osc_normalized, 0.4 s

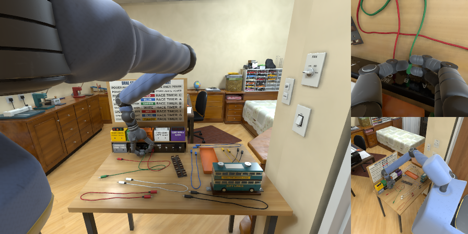R 790 -264 23, 5 -28 -96, 6 96 -28, 2, tips 0 -14 159, 15 9 160, -15 13 161. Base. Camera -122 -425 556, 95 -4 -31, -5 -100 -2

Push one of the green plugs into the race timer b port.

[0.028, 0.000, 0.009, 0.000, 0.000, 0.000, 1.00, 0.000, 0.000, 0.000, 0.000, 0.000, 0.000, 0.000, 0.000, 0.000, 0.000, 0.000, 0.000]
